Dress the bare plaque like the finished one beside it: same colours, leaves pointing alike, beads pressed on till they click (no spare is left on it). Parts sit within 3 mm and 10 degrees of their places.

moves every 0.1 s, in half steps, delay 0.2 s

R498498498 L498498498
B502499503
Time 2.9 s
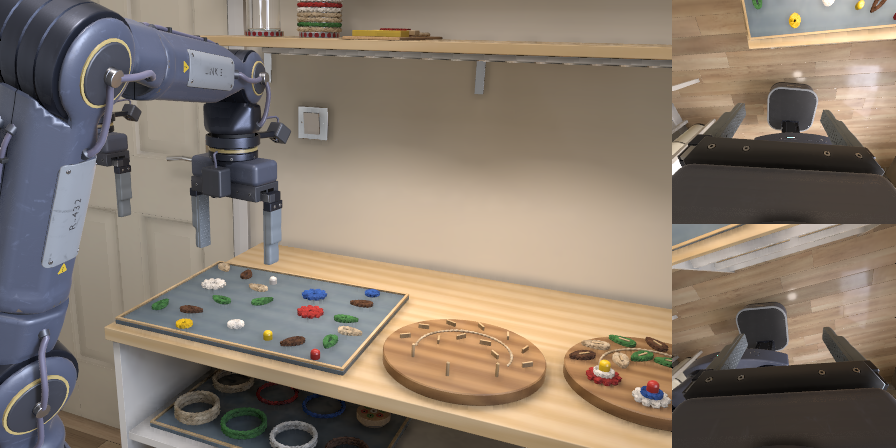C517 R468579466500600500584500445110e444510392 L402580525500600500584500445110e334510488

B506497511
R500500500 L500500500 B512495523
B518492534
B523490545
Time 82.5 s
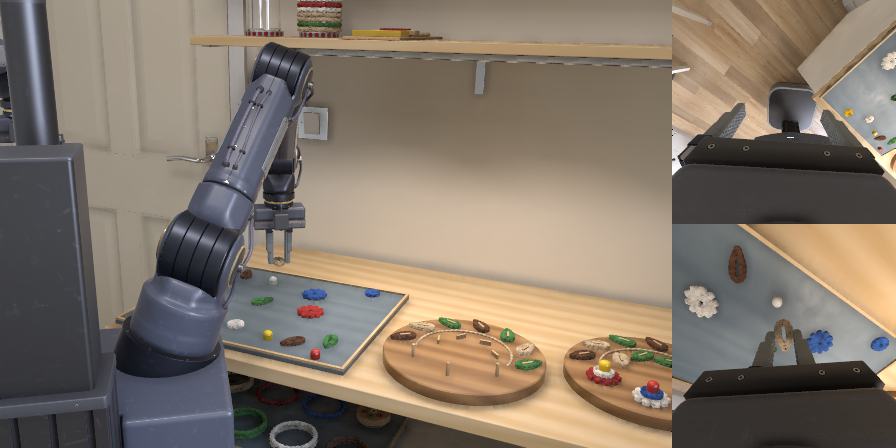C517 R474632603499600500598500519026e478524543 L353580570500600500598500522110e332509496

R592498413500514500500
R594500410500516500500
R594498412500516500500
R595498414500514500500
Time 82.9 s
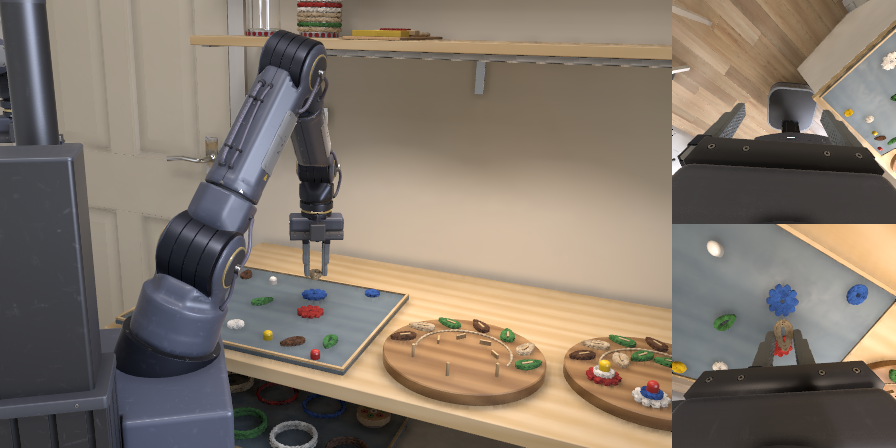C517 R495632584500600500600500508026e484519530 L353580570500600500598500522110e332509496

R594498410500514500500
R594498410500516498500
R594498412500516498500
R596498412500516500500
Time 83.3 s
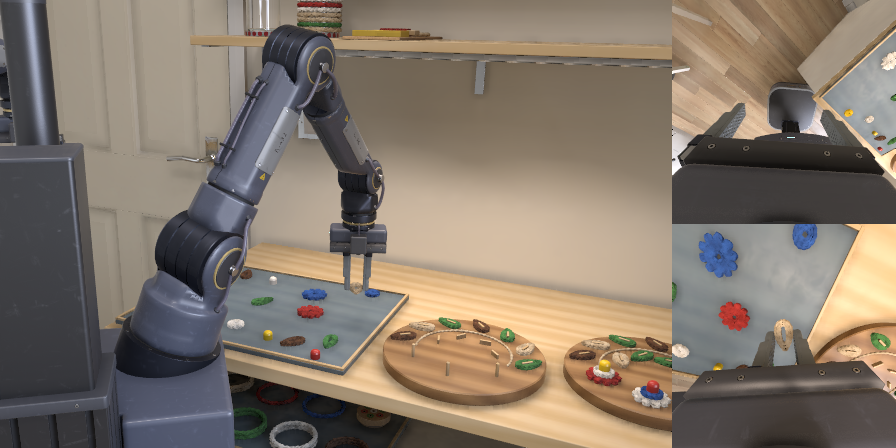C517 R516632565499600501600501497026e486517520 L353580570500600500598500522110e333509496

R594498412500514500500
R591502415498514498500
R585508418498514498500
R569522433500512500500
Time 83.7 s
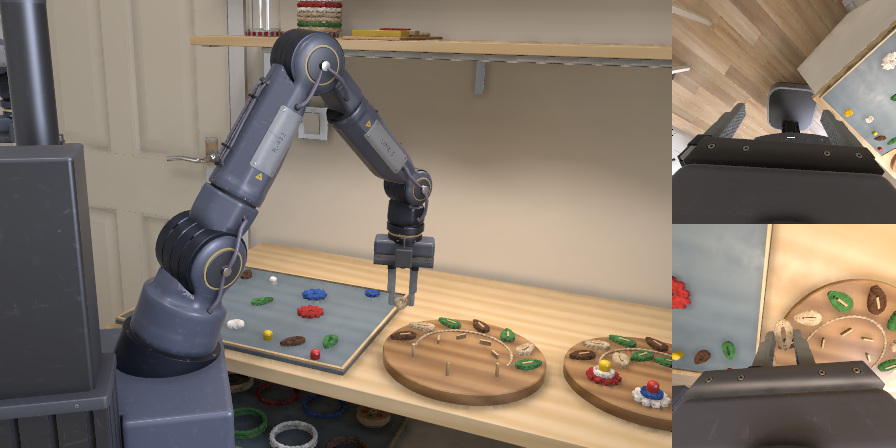C517 R537632547499600500599501485026e490517516 L353580570500600500598500522110e333509496

R549534453502508500500
R524536475
R506528491
R498514498
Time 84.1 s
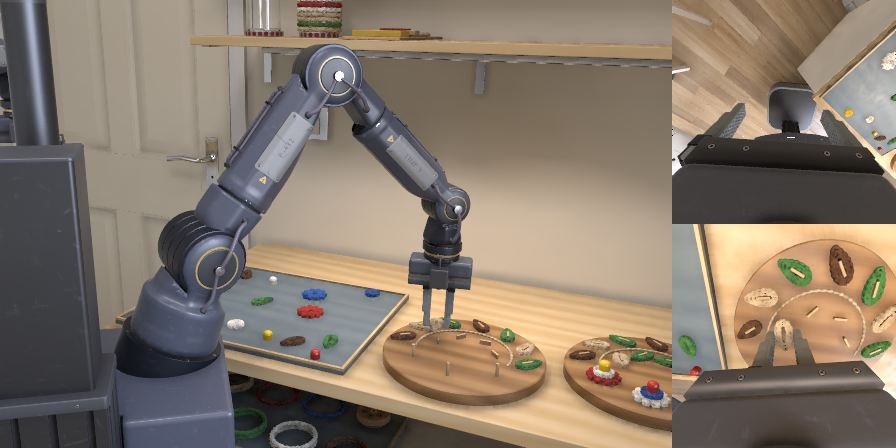C517 R550637534499600500597501478026e497522518 L353580570500600500598500522110e333510496

hold
R498498498
hold
hold
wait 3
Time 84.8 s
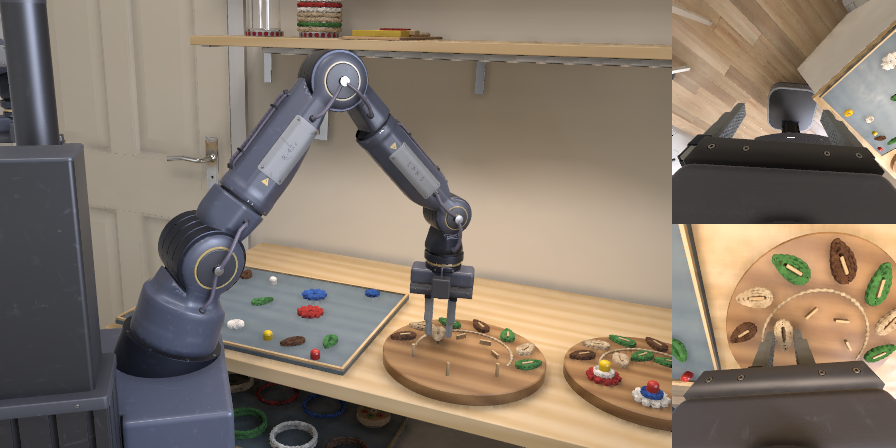C517 R551640534500600500598500478026e499524519 L353580571500600500598500522110e333510496

R500500498
R499502496
R499504496500498500500
R499506496
R500506498
R498506498
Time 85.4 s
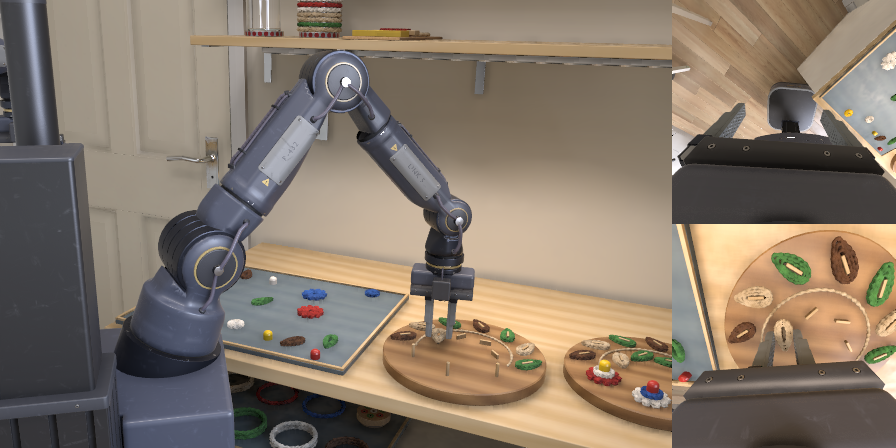C517 R551642534500600500598500479026e500525519 L353580571500600500598500522110e333510496

R498506498
R500506498
R500504498
hold
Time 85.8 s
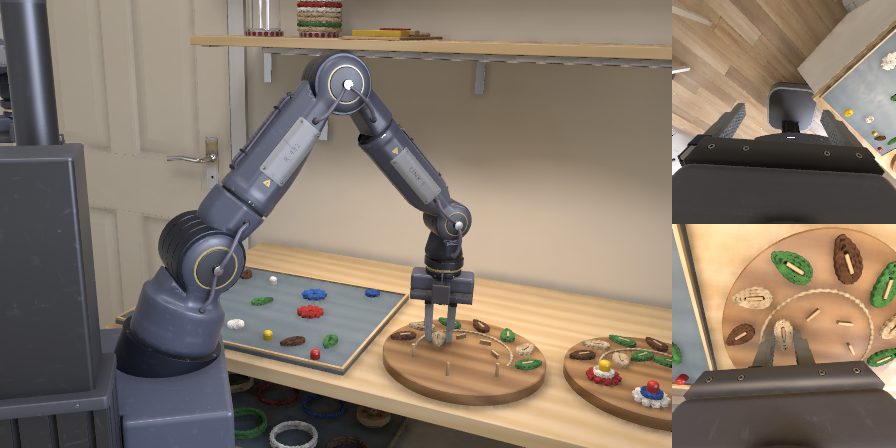C517 R551643534500600500598500479026e501526519 L353580571500600500598500522110e333510496

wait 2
R498498498500500500510
R498498498500500500503
R498490498
R498472498
R480454500
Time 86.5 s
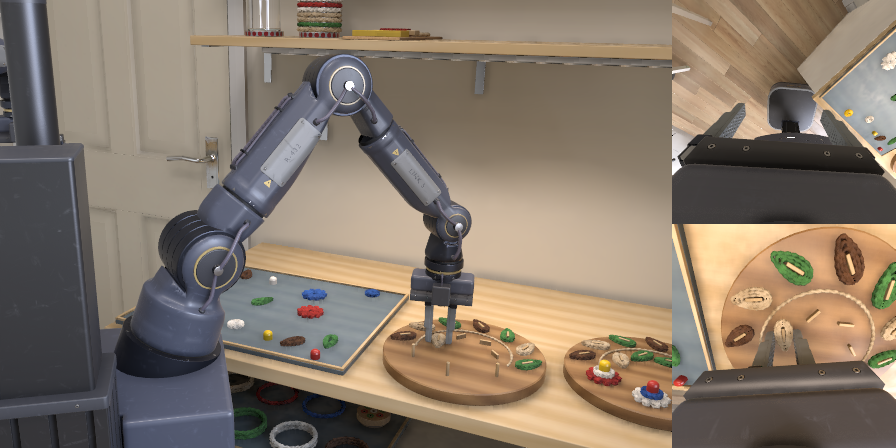C517 R551643534499600500598501479026e501526519 L353580571500600500598500522110e333510496

R450442503500502500500
R418448506500504500507
R398470508500504500500
R386490508500504500500
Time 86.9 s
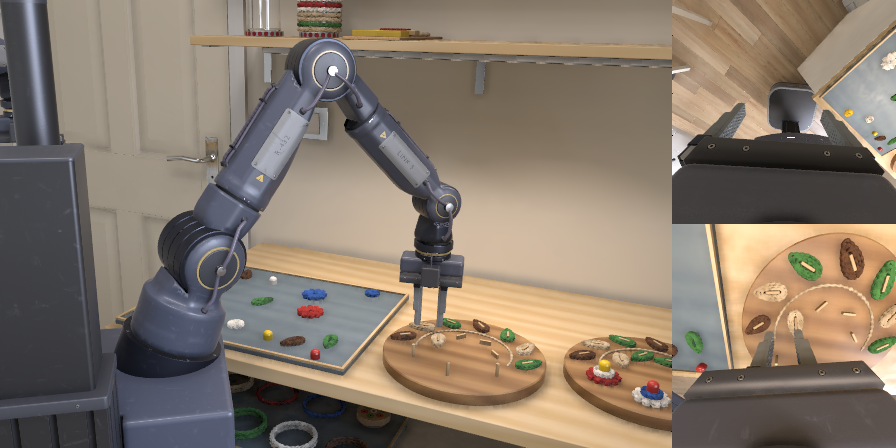C517 R541633535500600500597500477029e491517514 L353580570500600500598500522110e333509496

R382496511500506500500
R386500510500506500500
R388504509
R406512506500504502500
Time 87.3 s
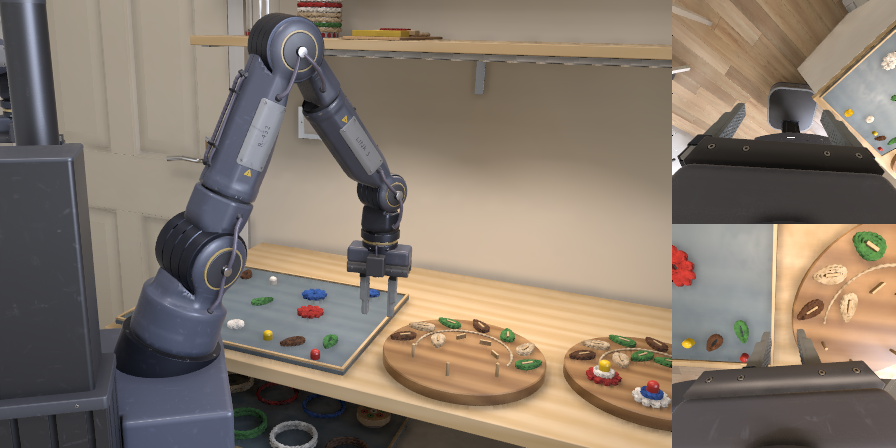C517 R516632537501600500596499474036e480511506 L353580570500600500598500522110e333510496

R432522504
R458528503
R480526501
R496518499
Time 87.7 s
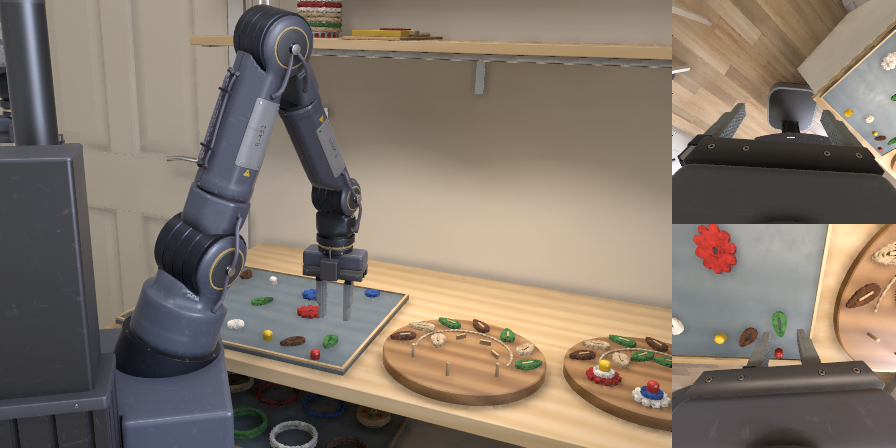C517 R501635538500600500596500472036e478510503 L353580570500600500598500522110e333510496

R502508498500502500500
hold
hold
hold
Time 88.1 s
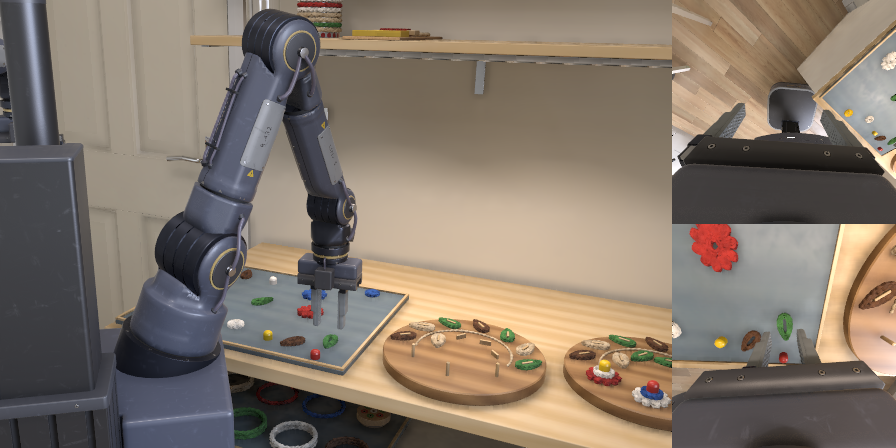C517 R500639539500600500596500471036e480511507 L353580571500600500598500522110e333510496

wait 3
R499518496
R501536494
R501538496
R500528498
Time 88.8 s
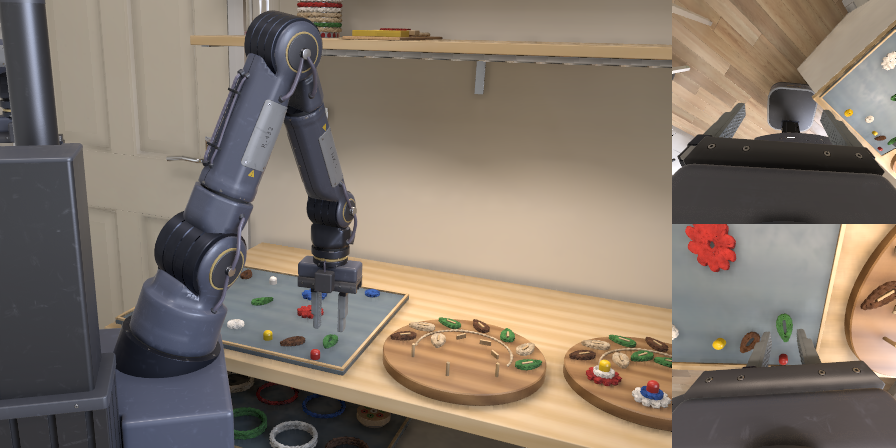C517 R500643538500600500596500471036e483513511 L353580570500600500598500522110e333510496

R499516496
R499506496500500500486
hold
hold
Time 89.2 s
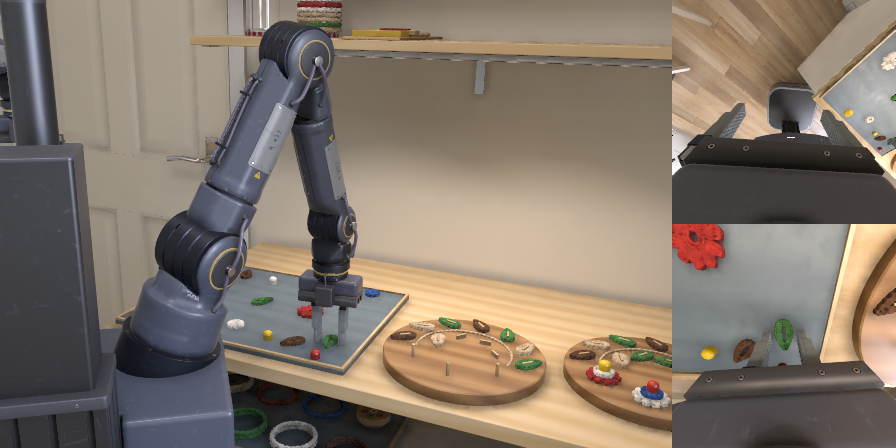C517 R500647538500600500596500471036e486515515 L353580571500600500598500522110e333510496

hold
hold
hold
hold
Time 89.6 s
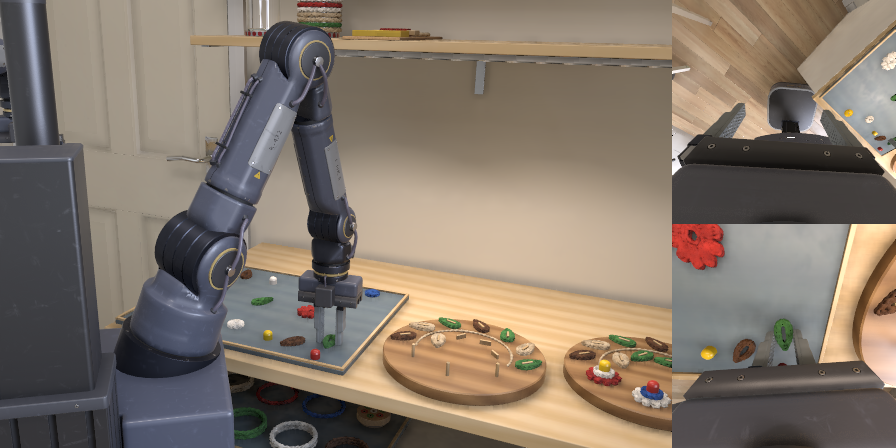C517 R500647538500600500596500471026e486515515 L353580571500600500598500522110e333510496

R500498498500500500494
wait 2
R500480498
R504460499502502500500
R524440498502510500500
R552428497500520500500
R581444496498532500500
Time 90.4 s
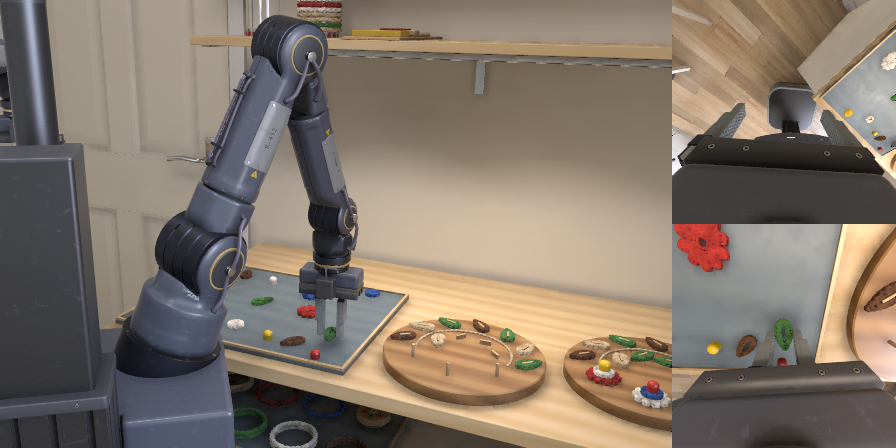C517 R502639538500600500595500468026e481512508 L353580570500600500598500522110e333509496

R605470498500540500500
R617490498500542500500
R619498495500544500500
R619500495500546498500e553534537
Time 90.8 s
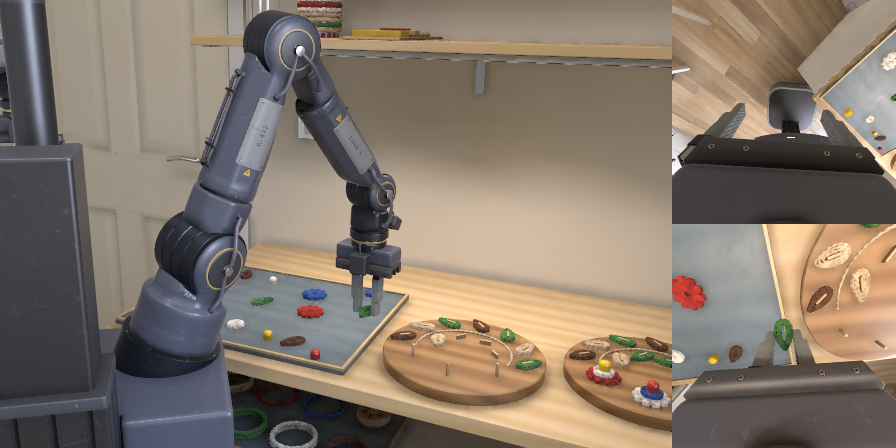C517 R523631538499600500583501444026e483512509 L353580570500600500598500522110e333510496

R615500496500544498500
R613504496500544498500
R603512498500538498500
R577524497502528498500
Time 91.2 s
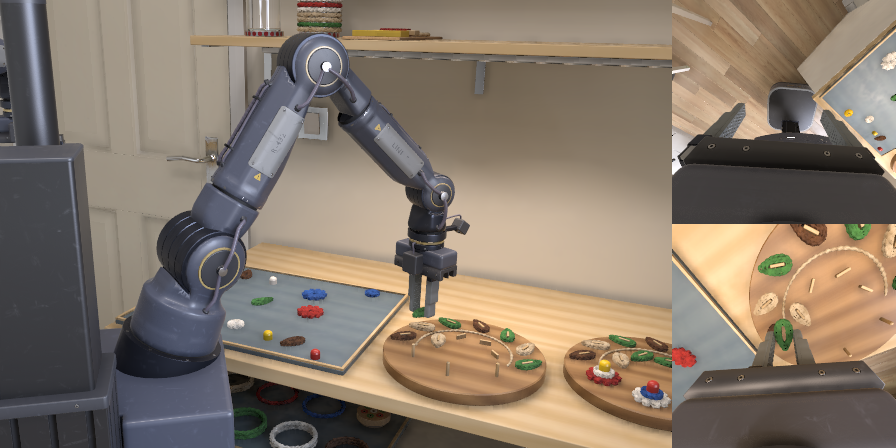C517 R546632538499600500562500422026e492518515 L353580570500600500598500522110e333510496

R550534495502518498500
R524532496500510498500
R506524499500504500500
R498510500
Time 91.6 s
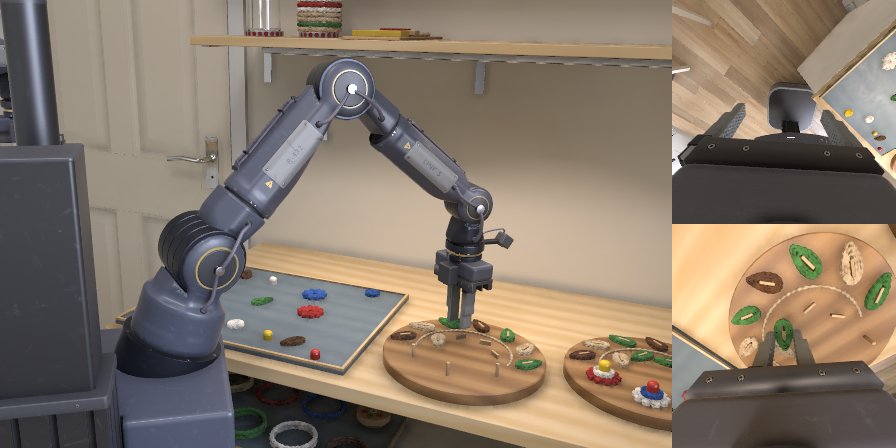C517 R561639538500600500546500411026e503529523 L353580570500600500598500522110e332510496

R498502498
hold
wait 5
R498502498
R498504498
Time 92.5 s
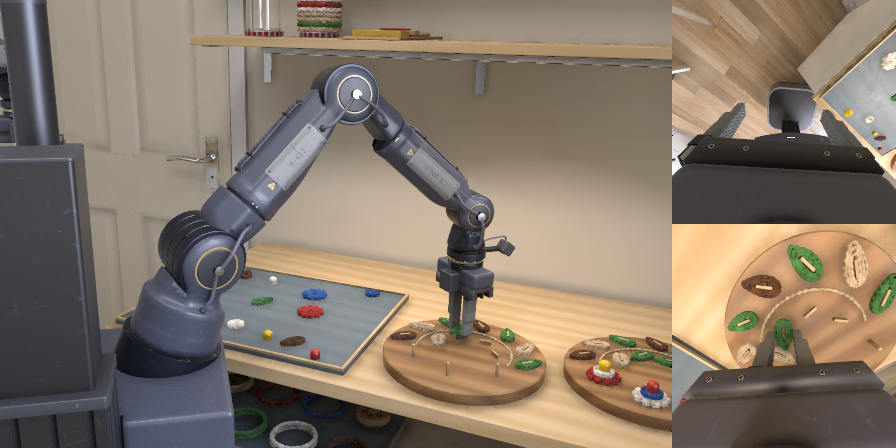C517 R561640538500600500546500411026e504530523 L353580570500600500598500522110e333510496

R498506498
R498506498
R498508498
R500508498
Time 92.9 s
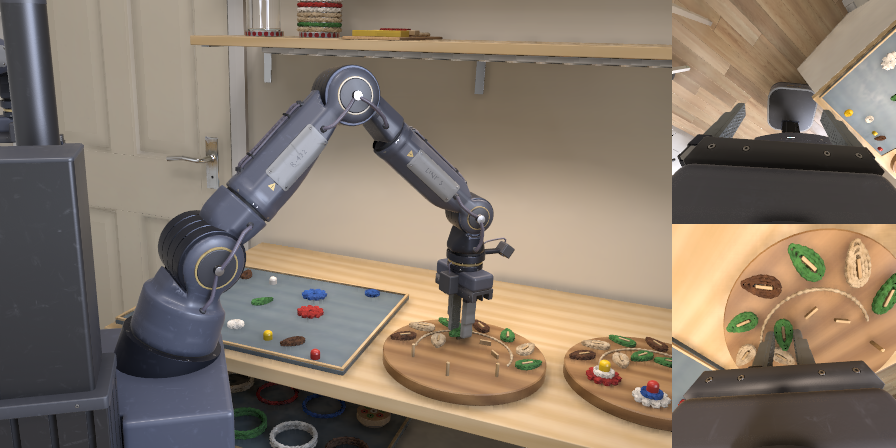C517 R561642538500600500546500411026e505531523 L353580570500600500598500522110e333510496

R500508498
hold
hold
hold
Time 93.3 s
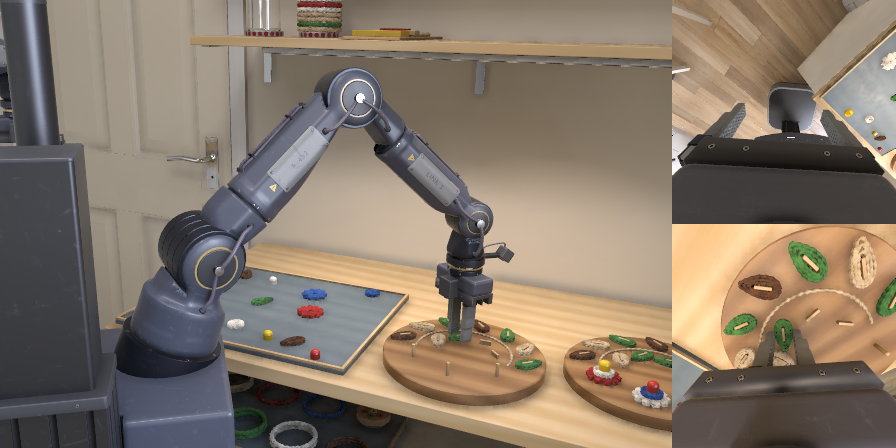C517 R561644538500600500546500411026e505532524 L353580570500600500598500522110e333510496

R498498498500500500510
R498500498500500500503
R498488498
R498470498
R481452507
R449442523
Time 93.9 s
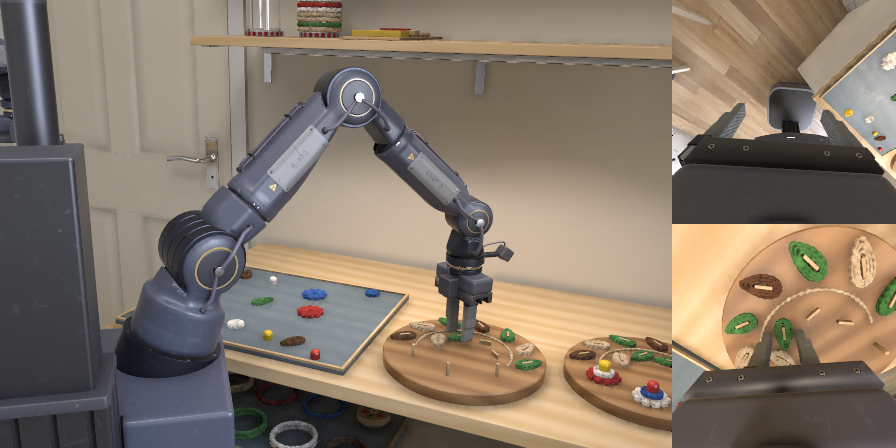C517 R561641538500600500546500411029e504530523 L353580571500600500598500522110e333510496

R419450537500498500507
R400472546
R392490554500498500500
R392498554
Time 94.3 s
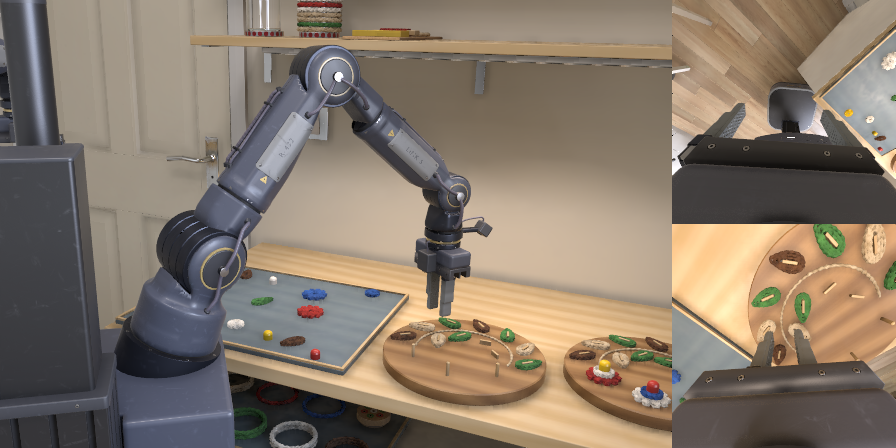C517 R545632546500600500547500411029e493521520 L353580570500600500598500522110e333510496

R388498554500498500500
R389498552
R389498552502498502500
R390498554502498502500
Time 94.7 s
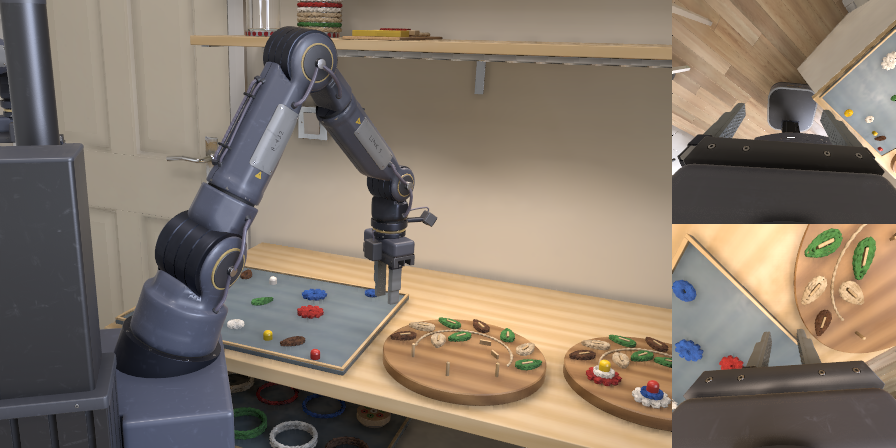C517 R522632558501600499548499412036e485516518 L353580571500600500598500522110e333510496

R390498554500498500500
R388498554
R389498552500498502500
R389498552
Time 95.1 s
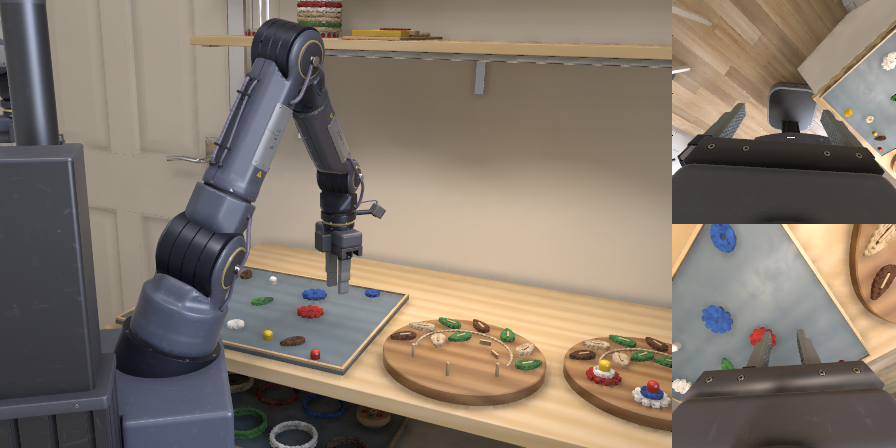C517 R498632569501600500549499413036e481514520 L353580570500600500598500522110e333510496

R392500554
R397502551500498500500e485512543
R408510545
R433522532
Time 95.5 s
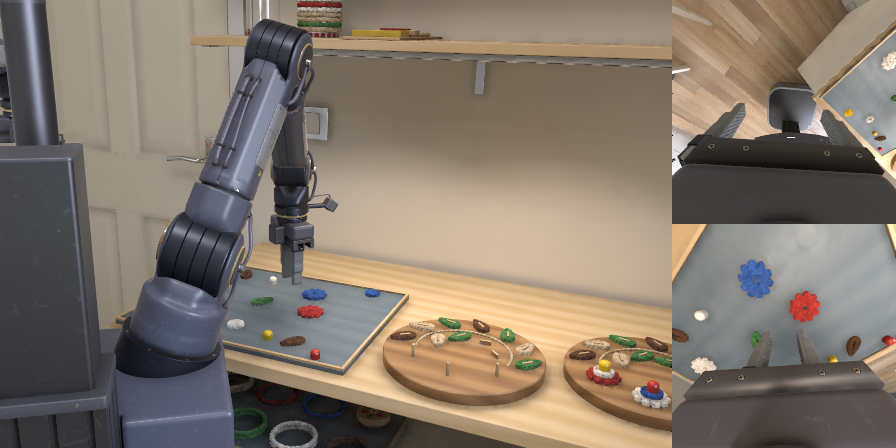C517 R477632580500600500550500413036e478515525 L353580570500600500598500522110e333510496

R459528519
R483526507
R496518499
hold
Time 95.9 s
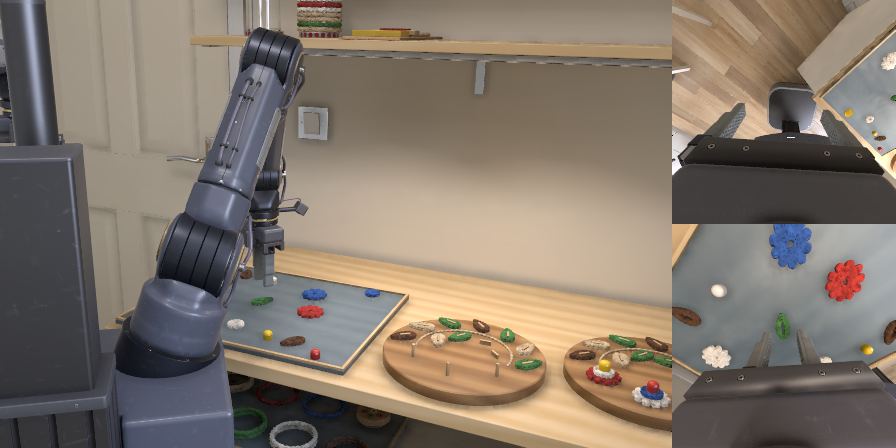C517 R464637586500600499551499414036e475518535 L353580571500600500598500522110e333510496

hold
hold
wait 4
R498518498
R496536499
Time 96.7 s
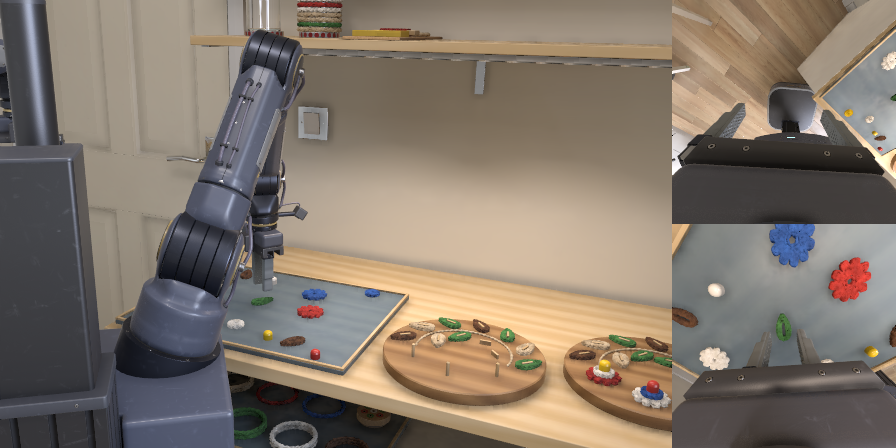C517 R464639586500600500550500414036e474519537 L353580570500600500598500522110e332510496

R498538498
R500530498
R499518496
R500506498502498500486
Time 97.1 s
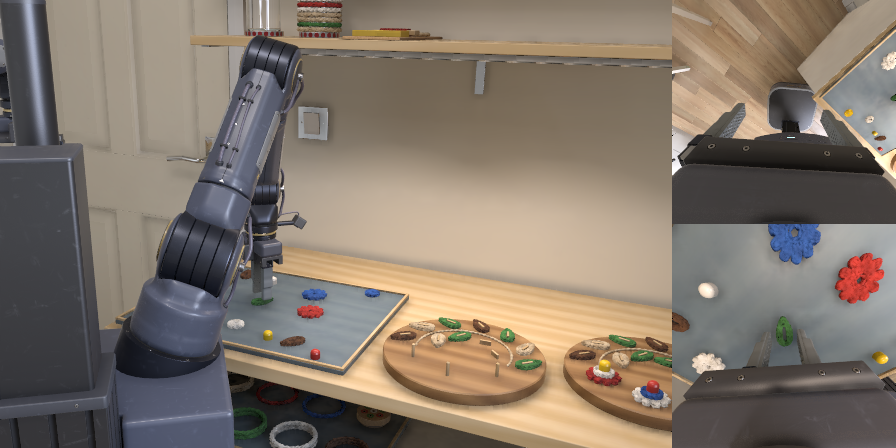C517 R464645586500600500551500414036e474522542 L353580571500600500598500522110e333510496

R500500498
R500498498500500500500
hold
hold
